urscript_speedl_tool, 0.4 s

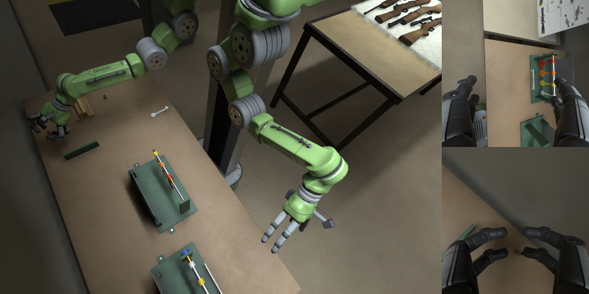R -600 833 501, -58 72 -39, -82 -49 30, 23, tips 19 -19 131, 18 19 130, -18 20 131, -18 -20 130. L 274 687 121, -17 86 -48, -78 -41 -46, 126, tips 18 74 147, 18 -74 147, -18 -74 147, -18 74 147. Base. Camera 948, 10 86 50, 99 -12 0

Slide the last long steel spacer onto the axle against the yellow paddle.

speedl(in_tool([-0.069, 0.071, 0.054, 0.03, -0.04, 0.96]), a=5) # right
rq_move(208) # right
set_thumb([0.000, 0.000, 0.000]) # right
set_index([0.000, 0.000, 0.000]) # right
set_middle([0.000, 0.000, 0.000]) # right
set_ring([0.000, 0.000, 0.000]) # right
speedl(in_tool([-0.001, 0.000, -0.001, 0.00, 0.00, 0.00]), a=5) # left
rq_move(0) # left
set_thumb([0.000, 0.000, 0.000]) # left
set_index([0.000, 0.000, 0.000]) # left
set_middle([0.000, 0.000, 0.000]) # left
set_ring([0.000, 0.000, 0.000]) # left
set_base([0.000, 0.000, 0.000])
